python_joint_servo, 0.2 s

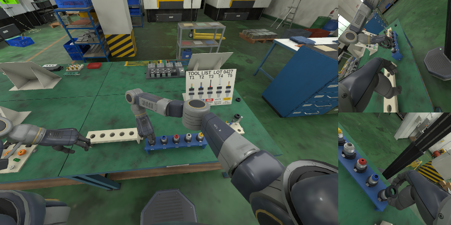R joints -21 75 -83 30 97 -111 -145, 428 71 171, 0 0 -100, -95 -32 -1, 34, tips 16 22 124, 23 71 126, 6 70 125, -10 43 56, -22 42 51. L joints 94 61 -71 96 99 -101 -73, 341 374 253, 0 0 -100, -25 97 0, 40, tips 15 -19 124, 24 -74 125, 7 -74 125, -10 -40 66, -21 -39 60. Torso joints 734. Base. Camera 111 -4 741, 64 -6 -77, -9 -100 0
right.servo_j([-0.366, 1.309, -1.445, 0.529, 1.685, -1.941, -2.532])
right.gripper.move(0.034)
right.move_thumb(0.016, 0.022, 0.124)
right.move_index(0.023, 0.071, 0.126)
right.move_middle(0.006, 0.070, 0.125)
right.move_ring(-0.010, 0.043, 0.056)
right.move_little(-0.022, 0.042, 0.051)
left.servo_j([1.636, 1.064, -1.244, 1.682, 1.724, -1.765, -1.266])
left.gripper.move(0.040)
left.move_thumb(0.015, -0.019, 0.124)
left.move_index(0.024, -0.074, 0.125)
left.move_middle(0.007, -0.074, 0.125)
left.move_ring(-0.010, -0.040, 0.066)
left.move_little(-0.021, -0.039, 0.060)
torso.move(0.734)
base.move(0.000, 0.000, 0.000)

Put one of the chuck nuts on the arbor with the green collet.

right.servo_j([-0.370, 1.310, -1.445, 0.522, 1.685, -1.943, -2.534])
right.gripper.move(0.019)
right.move_thumb(0.017, 0.044, 0.119)
right.move_index(0.023, 0.059, 0.123)
right.move_middle(0.006, 0.061, 0.122)
right.move_little(-0.021, 0.041, 0.051)
left.servo_j([1.637, 1.063, -1.243, 1.681, 1.724, -1.766, -1.268])
left.move_ring(-0.010, -0.041, 0.066)
left.move_little(-0.021, -0.039, 0.059)
